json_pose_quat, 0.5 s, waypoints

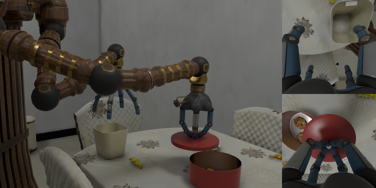R 801 68 912, -1 0 -100, 0 100 0, 14, tips 0 -18 178, 18 1 178, 0 16 178, -16 0 177. L 409 231 949, 0 0 -100, 0 -100 0, 195, tips 0 110 179, 110 0 179, 0 -110 179, -110 0 179. Camera 832 -1208 1327, -20 96 -19, 98 21 1
{"right": {"position": [0.801, 0.068, 0.912], "rotation": [0.003, 0.001, -1.000, -0.002], "gripper": 0.014, "thumb": [0.000, -0.018, 0.178], "index": [0.018, 0.001, 0.178], "middle": [0.000, 0.016, 0.178], "ring": [-0.016, 0.000, 0.177]}, "left": {"position": [0.409, 0.231, 0.949], "rotation": [0.001, -1.000, 0.000, 0.001], "gripper": 0.195, "thumb": [0.000, 0.110, 0.179], "index": [0.110, 0.000, 0.179], "middle": [0.000, -0.110, 0.179], "ring": [-0.110, 0.000, 0.179]}}

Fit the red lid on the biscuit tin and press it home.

{"right": {"position": [0.867, -0.014, 0.905], "rotation": [0.001, 0.000, -1.000, 0.000], "gripper": 0.000, "thumb": [0.000, 0.012, 0.156], "index": [-0.026, -0.003, 0.143], "middle": [0.000, -0.025, 0.144], "ring": [0.023, 0.000, 0.145]}}
